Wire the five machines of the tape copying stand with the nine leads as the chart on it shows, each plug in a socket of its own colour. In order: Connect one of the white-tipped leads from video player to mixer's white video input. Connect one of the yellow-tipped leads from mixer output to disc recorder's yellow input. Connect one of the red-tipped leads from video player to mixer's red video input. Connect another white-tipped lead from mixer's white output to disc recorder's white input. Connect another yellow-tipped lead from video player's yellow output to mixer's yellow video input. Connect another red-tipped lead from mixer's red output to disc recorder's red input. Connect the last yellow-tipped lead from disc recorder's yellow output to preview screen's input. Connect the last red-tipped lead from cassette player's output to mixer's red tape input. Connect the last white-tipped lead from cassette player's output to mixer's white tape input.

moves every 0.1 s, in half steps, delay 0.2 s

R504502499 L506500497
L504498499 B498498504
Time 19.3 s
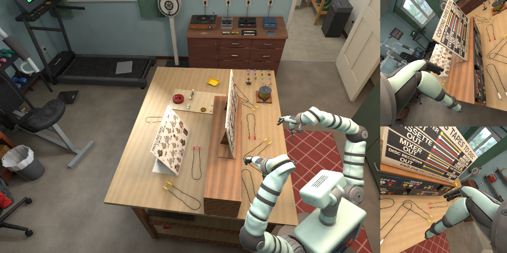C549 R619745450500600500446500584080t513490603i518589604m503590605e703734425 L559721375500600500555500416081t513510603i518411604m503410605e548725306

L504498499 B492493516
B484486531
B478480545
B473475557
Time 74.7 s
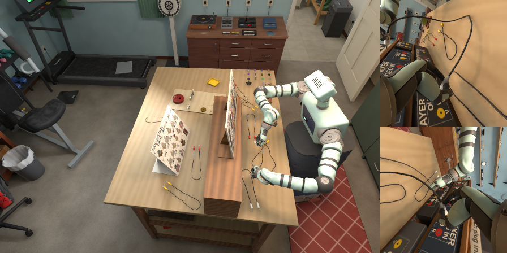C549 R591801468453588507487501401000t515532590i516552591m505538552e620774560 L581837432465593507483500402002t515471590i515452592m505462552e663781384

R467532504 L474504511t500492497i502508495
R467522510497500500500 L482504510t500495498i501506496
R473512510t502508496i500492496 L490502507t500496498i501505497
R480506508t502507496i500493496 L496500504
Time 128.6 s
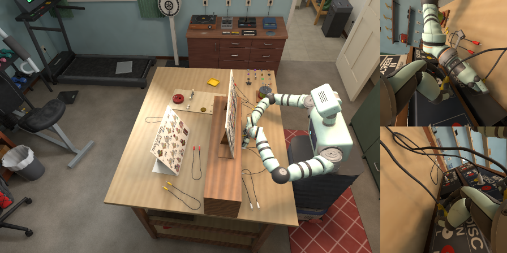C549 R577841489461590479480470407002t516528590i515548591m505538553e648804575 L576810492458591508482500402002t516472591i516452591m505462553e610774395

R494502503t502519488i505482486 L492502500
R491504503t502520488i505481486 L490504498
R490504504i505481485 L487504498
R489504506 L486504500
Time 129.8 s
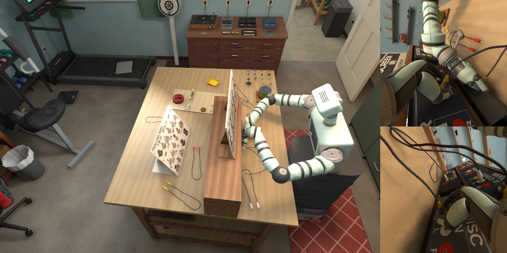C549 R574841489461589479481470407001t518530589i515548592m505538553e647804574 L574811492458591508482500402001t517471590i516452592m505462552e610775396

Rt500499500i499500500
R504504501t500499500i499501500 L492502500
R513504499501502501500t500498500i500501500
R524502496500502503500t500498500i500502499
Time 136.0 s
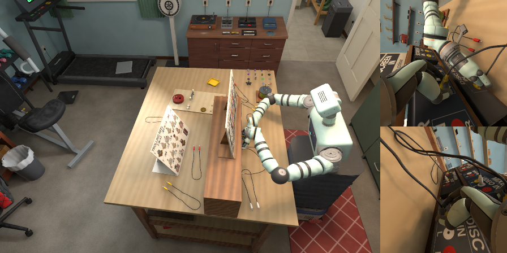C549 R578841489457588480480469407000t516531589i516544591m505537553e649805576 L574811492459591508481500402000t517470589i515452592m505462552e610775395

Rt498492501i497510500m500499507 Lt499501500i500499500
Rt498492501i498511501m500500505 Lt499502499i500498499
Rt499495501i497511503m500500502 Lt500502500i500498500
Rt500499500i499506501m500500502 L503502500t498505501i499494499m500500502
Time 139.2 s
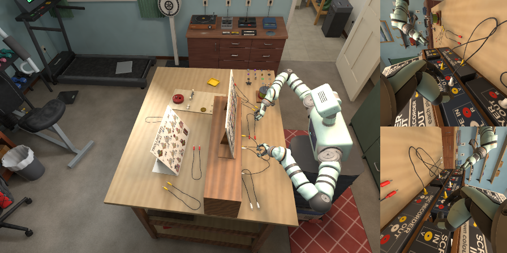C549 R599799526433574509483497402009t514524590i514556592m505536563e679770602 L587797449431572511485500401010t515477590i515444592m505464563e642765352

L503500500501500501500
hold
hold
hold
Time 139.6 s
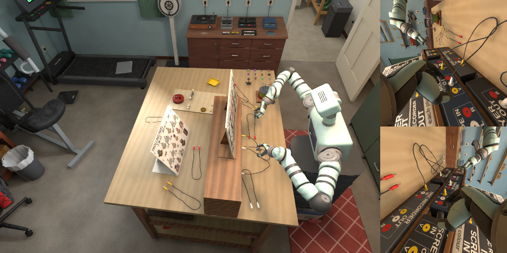C549 R599798528431571512483500401009t514524590i514556592m505536563e683768602 L587797449431571511485500401010t515477590i515444592m505464563e643765352

hold
R506498500 L506498500
R507498499
hold
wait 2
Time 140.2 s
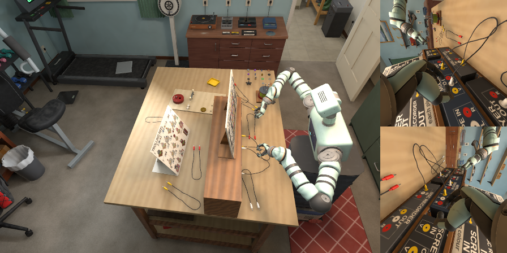C549 R600797528431571512483500401009t514524590i514556592m505536563e683767602 L587797449431571511485500401010t515477590i515444592m505464563e643764352

B497497500
B489490500
R508498503 B479483500
L515492507 B470476500
B463470500
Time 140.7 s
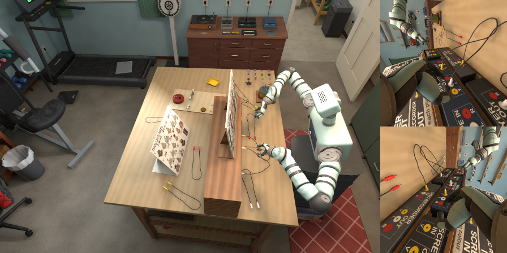C549 R601798529431571512483500401009t514524590i514556592m505536563e686767604 L588798450431572511485501401010t515477590i515444592m505464563e645764354

B458465500
B454462500
B447460501
B447460501
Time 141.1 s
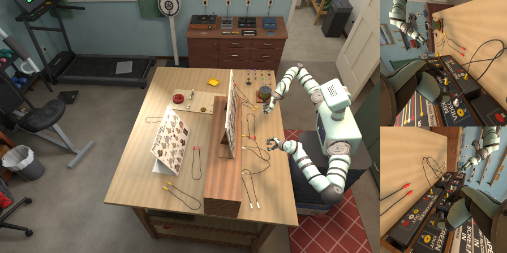C549 R621796540430571512483500401009t514524590i514556592m505536563e703767614 L608796460430571511485500401010t515477590i515444592m505464563e662764364

B453462500
B460465500
B466469500
B472475500
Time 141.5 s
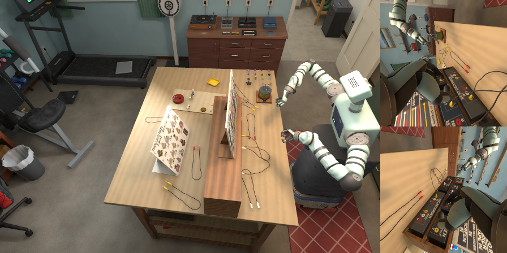C549 R646797554430571511483500401009t514524590i514556592m505536563e724770627 L633796474430571511485500401010t515477590i515444592m505464563e684767379

B480483500
B489491500
L496506493
hold
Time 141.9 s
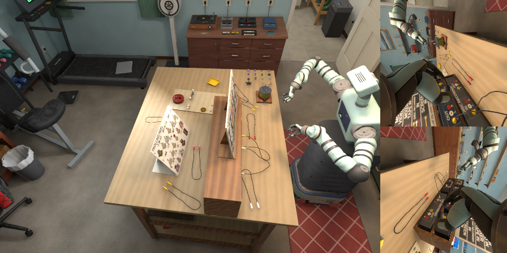C549 R660797563430571511483499401009t514524590i514556592m505536563e738770636 L647796484430571511485500401010t515477590i515444592m505464563e698767388

hold
hold
hold
hold
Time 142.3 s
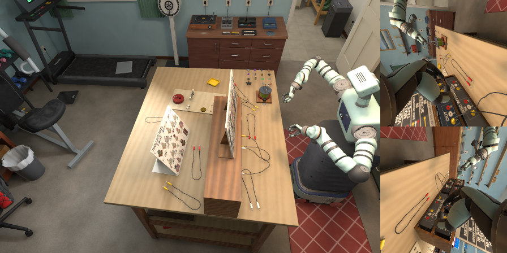C549 R659798563431571512483500401009t514524590i514556592m505536563e739770637 L646797484431571511485501401010t515477590i515444592m505464563e699767389

hold
hold
hold
hold
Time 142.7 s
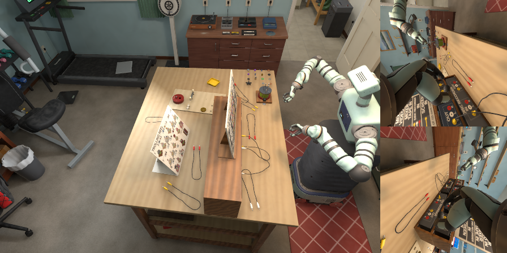C549 R660797563430571512483500401009t514524590i514556592m505536563e740770637 L648797484430571511485500401010t515477590i515444592m505464563e700767388

R499506493500504500500 L500504503500496500500
R493510487499508499500 L494508508500490500500
R486514483499510499500 L486514514499482499500
R482516481500512497500 L479520518500476497500
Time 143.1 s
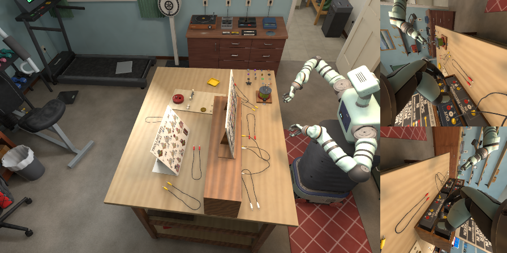C549 R659798562431571512482500402009t514524590i514556592m505536563e738771636 L647797484431571510486501401010t515477590i515444592m505464563e699767389

R486514486501510499500 L474524522500470497500
R493510490500506500500 L471524525500466497500
R500504494500504500500 L471524528500464497500
L471526528500464497500
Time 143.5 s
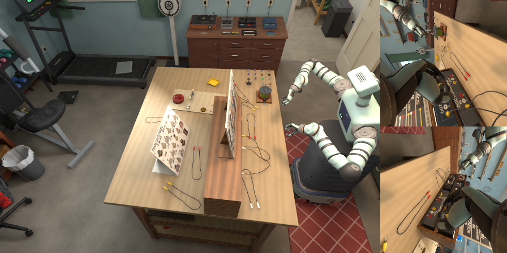C549 R656801559433572518474500403009t514524590i514556592m505536563e731774634 L642801487431573498504500400010t515477590i515444592m505464563e691772395

L470526527500464497500
R503502500 L470526527501464499500
L469526528503464497500
L470526527501464496500
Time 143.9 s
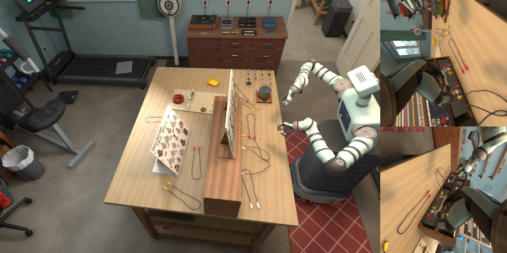C549 R655801559434572519473500404009t514524590i514556592m505536563e730775633 L635807493437575480531500405010t515477590i515444592m505464563e681777407

L470526527500466497500
L470526527501466499500
L470526527501464499500
L470526527503464497500
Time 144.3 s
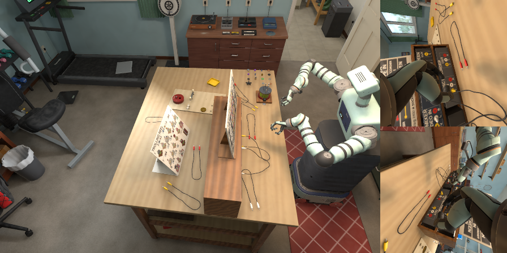C549 R655801559434572519473500404009t514524590i514556592m505536563e730775633 L628812499447577465555500417010t515477590i515444592m505464563e673780421

L469526525503466497500
L469526525503466500500
L471526525503464500500
L470526524504464499500
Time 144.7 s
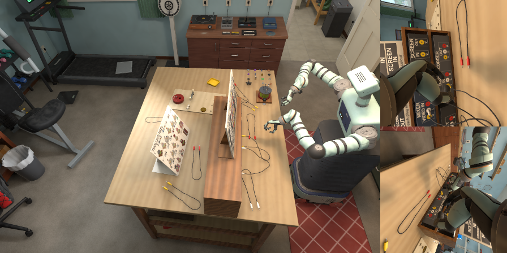C549 R655801559434572519473500404009t514524590i514556592m505536563e730775633 L621818504460579453576499435010t515477590i515444592m505464563e669783436

L469528525504466499500
L469528525504466499500
L471528522503468500500
L477532520503472500500
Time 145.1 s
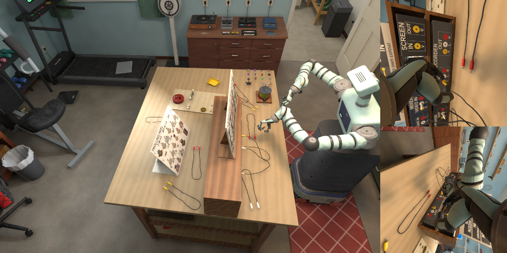C549 R655801559434572519473500404009t514524590i514556592m505536563e730775633 L614823510475580446591500458010t515477590i515444592m505464563e668786452

L483542514503478500500
L490550507503486500500
L496552501501494501500
L500550500501498501500
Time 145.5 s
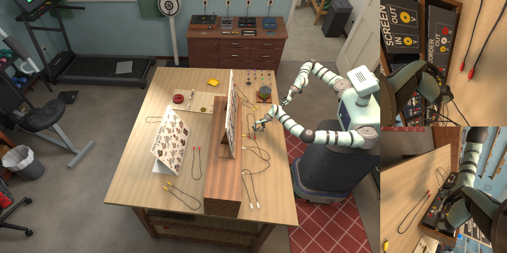C549 R655801559434572519473500404009t514524590i514556592m505536563e730775633 L609831515488581443598499479010t515477590i515444592m505464563e671789468

L503538497
L503522497
L501512496
hold
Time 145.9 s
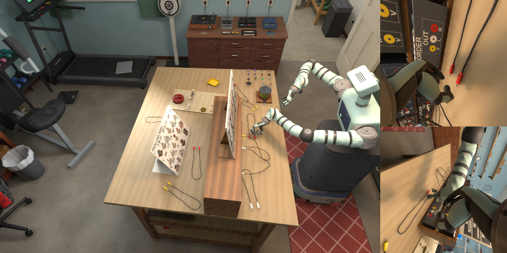C549 R655801559434572519473500404009t514524590i514556592m505536563e730775633 L608841516490582443598500482010t515477590i515444592m505464563e673794472

hold
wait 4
R501502496
L501502496
hold
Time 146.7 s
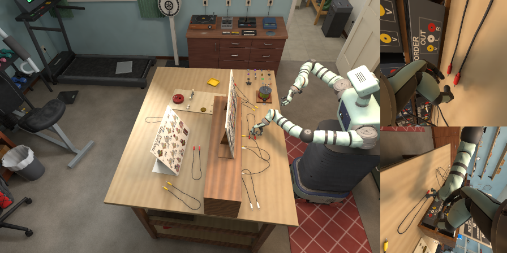C549 R655801559434572519473500404009t514524590i514556592m505536563e730775633 L608842516490582443598500482010t515477590i515444592m505464563e673795472

hold
hold
L503506497
L501512499
L503520500
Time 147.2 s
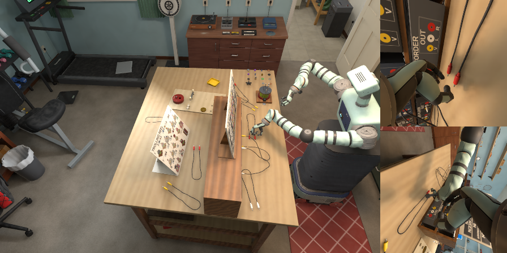C549 R655801559434572519473500404009t514524590i514556592m505536563e730775633 L607842515490582443598500482010t515477590i515444592m505464563e673795472

L503528500e504502513
L503530500e504502513
L501524499e506506511
L501518499e508506509
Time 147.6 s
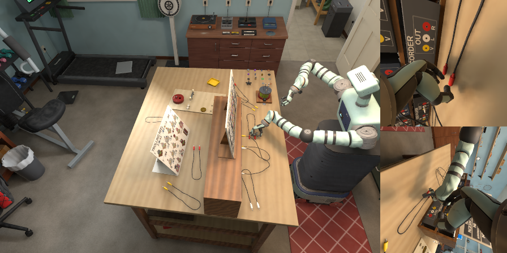C549 R655801559434572519473500404009t514524590i514556592m505536563e730775633 L607847516490582443598500482010t515477590i515444592m505464563e674796474

L503512497
hold
hold
L501504499
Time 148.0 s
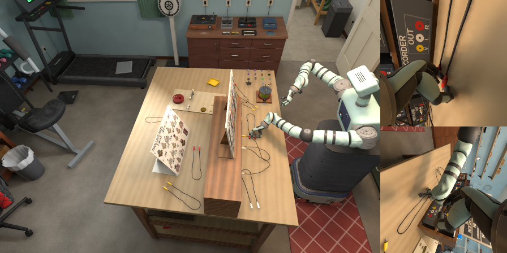C549 R655801559434572519473500404009t514524590i514556592m505536563e730775633 L607851516490582443598500482010t515477590i515444592m505464563e675798475

hold
L503504497i499500500
L503504497
hold
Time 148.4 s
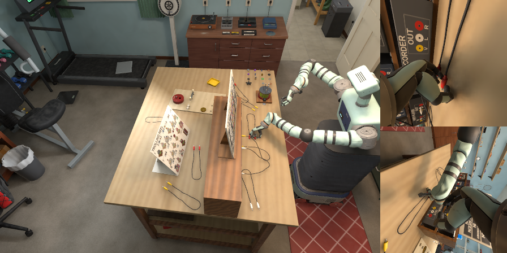C549 R655801559434572519473500404009t514524590i514556592m505536563e730775633 L607851516489582443598500482010t514477590i515445591m505464563e675798476

hold
Lt501495500i501505500
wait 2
Li500504500
Li500504500
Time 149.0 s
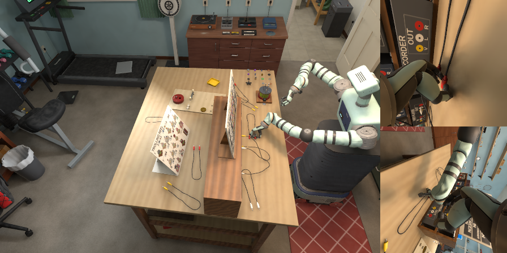C549 R655801559434572519473500404009t514524590i514556592m505536563e730775633 L607851516489582443598500482005t515473590i515448591m505464562e675798475

Lt500502500i500500501
Lt500500499i500502499m500500499
Lt501495497i501506497m500500497
Lt501492496i502509495
Lm500500497
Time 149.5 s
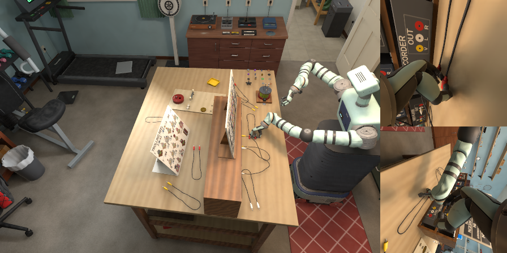C549 R655801559434572519473500404009t514524590i514556592m505536563e730775633 L607851516489582443598500482004t515473590i515450591m505464562e675798475

Lt501492497i502509497m500500497
hold
Lt501491496i501509496m500500497
hold
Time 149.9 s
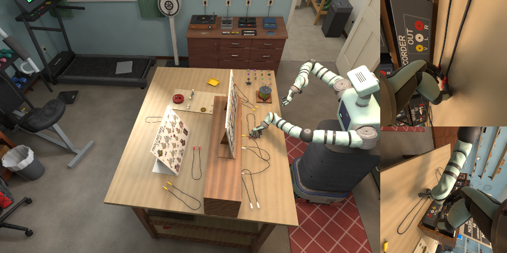C549 R655801559434572519473500404009t514524590i514556592m505536563e730775633 L607851516489582443598500482002t515472589i517451591m505464558e675798475

hold
L503500497t501490496m500500498
L503492497
L503478497500504500500t501492496i501508496m500499498
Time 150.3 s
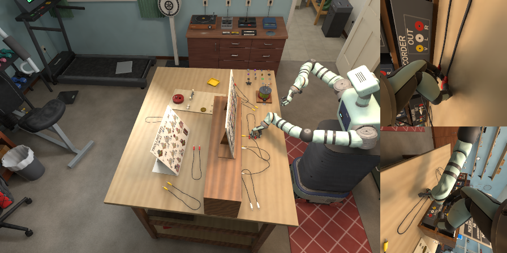C549 R655801559434572519473500404009t514524590i514556592m505536563e730775633 L607851516489582443598500482002t515472590i516451591m505464555e675798475

L503462497500506500500t501495498i501505498
L503446497500512500500t501496498
L504436499500518500500i500504498
L506436500497524500500
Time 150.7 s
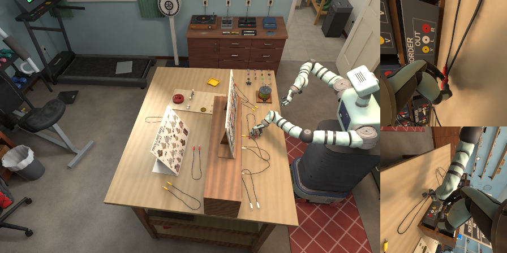C549 R655801559434572519473500404009t514524590i514556592m505536563e730775633 L607845516487582444598500478002t515472590i516451592m505463553e674796473

L506438503493528501500t500494498i500506497e486460469
L507444504491530503500t500493497
L508452506490532504500t501492497i502508496
L510454507490534507500t501491496
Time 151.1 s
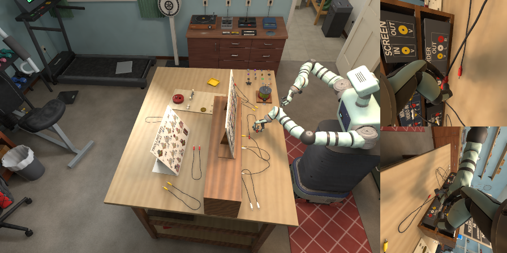C549 R655801559434572519473500404009t514524590i514556592m505536563e730775633 L608830517475580445591500459002t515472590i515451591m505463553e670789464

L510456507490534507500t501492497
L510456507491532506500t500494497i500507496
L511456509491532506500t501495498i500506497
L511456509491534508500t500496499i500504498
